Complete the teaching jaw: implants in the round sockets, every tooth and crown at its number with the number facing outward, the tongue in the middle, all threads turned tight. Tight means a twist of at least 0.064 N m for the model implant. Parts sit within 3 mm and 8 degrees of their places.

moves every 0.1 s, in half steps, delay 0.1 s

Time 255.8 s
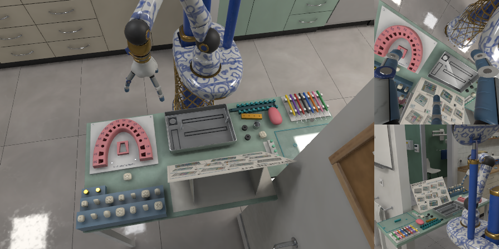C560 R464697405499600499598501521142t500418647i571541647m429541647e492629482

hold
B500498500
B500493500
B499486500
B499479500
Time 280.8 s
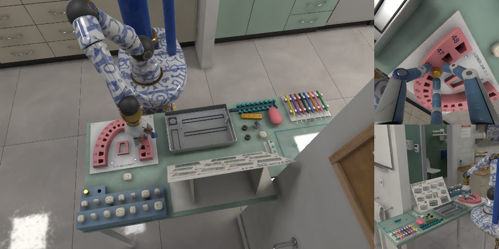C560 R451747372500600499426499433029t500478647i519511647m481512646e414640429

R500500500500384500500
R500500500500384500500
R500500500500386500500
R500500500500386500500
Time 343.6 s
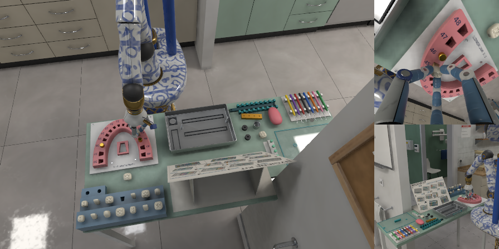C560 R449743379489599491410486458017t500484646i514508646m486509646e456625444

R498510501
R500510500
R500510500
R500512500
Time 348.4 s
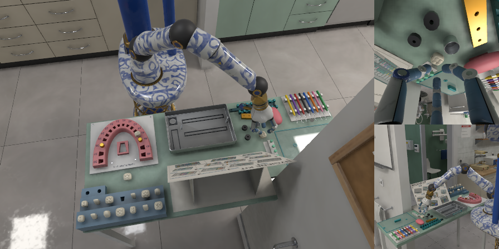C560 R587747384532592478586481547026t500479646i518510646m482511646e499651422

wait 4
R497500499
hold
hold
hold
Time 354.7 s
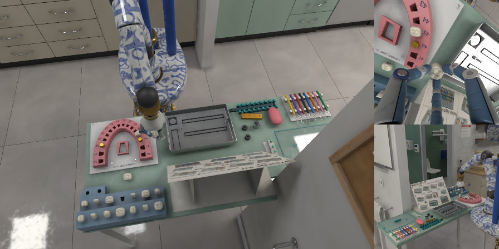C560 R463733370500600499599500515026t500479646i518511646m482510646e450626438

R376496489499508503500
R376496489499508503500
R376496489498508501500
R375496487500508500500
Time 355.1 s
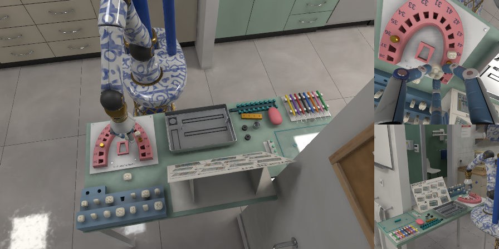C560 R435732368500600499600501509026t500479646i518511646m482510646e444627437

R382500488501506502500t500508496i489494495m511494495
R401516490499504503500t500510496i488493494m512493495
R428530494499504503500
R462536497
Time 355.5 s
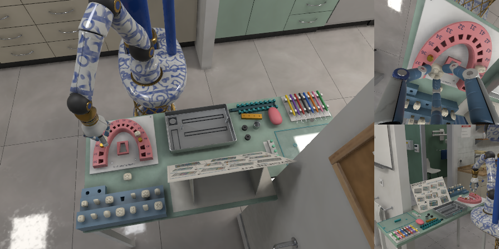C560 R413735365499600500600501505026t500479646i518511646m482510646e436631431

R487536497m512493494
R500524500
R501512502t500506498i492496497m508495497
R500504500
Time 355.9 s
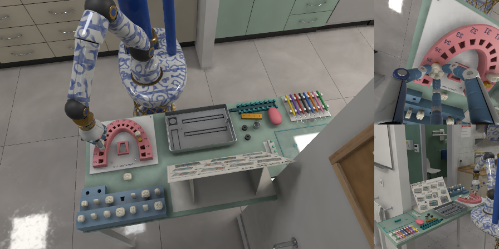C560 R411741365499600500600501505026t500479646i518511646m482510646e434632429

R502502499
Rt500507497
hold
hold
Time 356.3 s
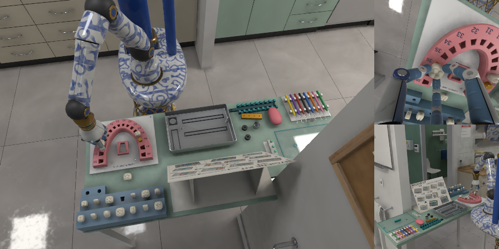C560 R411741365499600499600502505026t500479646i518511646m482510647e434632428

R500500500500504500500
R501504497500510500500
R501508497497510499500
R502510499497506499500
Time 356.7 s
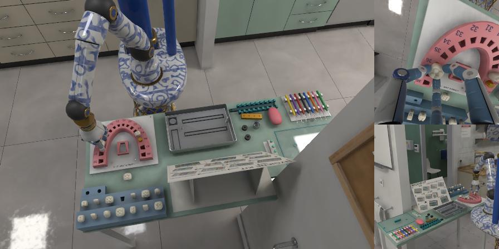C560 R411742365499600499600501499026t500479646i518511646m481510647e434632428

R501510502500502500500
R500510500
R500512500i491494496m510495495
R500514500t500507497i490493495m512494494
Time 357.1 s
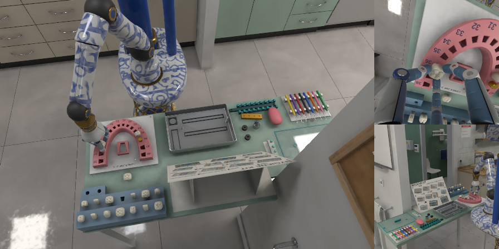C560 R411744365499600499600501498026t500480646i518511646m481510647e434633427

R499512498t500506497i492495496m509496495
Rm508496496
R502502499t500506498i491496496
Ri490496496
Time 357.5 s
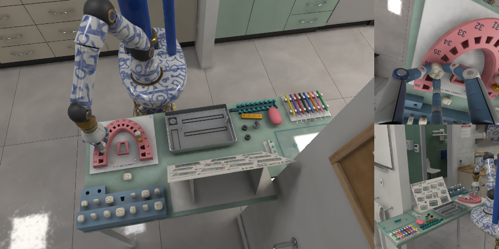C560 R411746365499600499600501499026t500479645i519511646m482510646e433634426

hold
Ri491496496m507496497
Rt500503499i497499499m503499499
Rt500499500i501500500m500501500
Rt500499500i501501500m499501500
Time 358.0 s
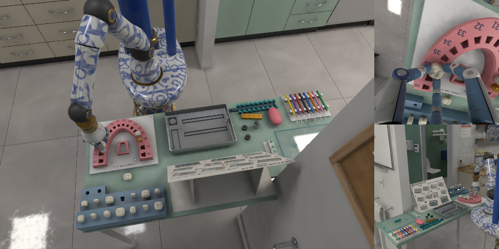C560 R411746365499600499600501499028t500478646i520511646m482510646e433634426

R500500500t500498500i501501500m498501500
Rt500498500i501502500m498501500
Ri501501500m498501500
hold
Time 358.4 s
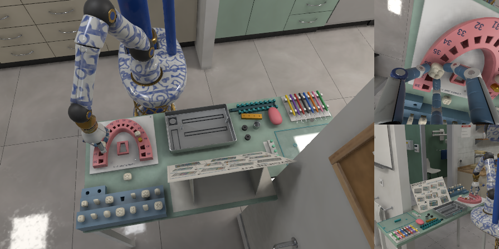C560 R411746365499600499600501499033t500475646i522512646m480512646e433634426

R500498500t500499500i501501500m497501500
R500486500t500499500
R500472500t500498500m498501500
R504454494499508498500
R512442485499518498500
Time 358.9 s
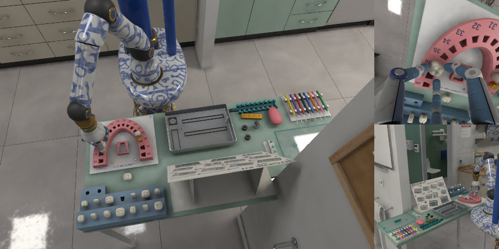C560 R412742365499600498600501498036t500474646i523513646m477513646e435632429

R538452460500536496500
R563474434500552491500
R575490417500564491500
R576494416500570491500
